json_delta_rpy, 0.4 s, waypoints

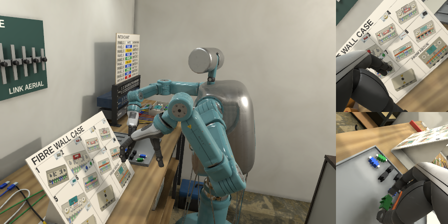R 463 105 59, 0 0 -100, -15 99 0, 21, tips 15 22 124, 16 71 125, 6 44 64. L 271 541 199, 0 0 -100, -100 0 0, 96, tips 15 12 123, 21 -106 124, 4 -106 125. Base. Camera 79 1179 574, 18 -94 -30, -97 -22 8

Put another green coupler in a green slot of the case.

{"right": {"position": {"x": -2.2, "y": -73.7, "z": 40.5}, "rotation": {"roll": 0.3, "pitch": 0.1, "yaw": -14.0}, "grip": 0.06, "thumb": {"thumb_x": 1.0, "thumb_y": 12.9, "thumb_z": -2.4}, "index": {"index_x": 1.3, "index_y": -12.6, "index_z": -2.9}, "middle": {"middle_x": 0.0, "middle_y": 1.0, "middle_z": -1.8}}, "left": {"position": {"x": -0.4, "y": -0.4, "z": 0.3}}}
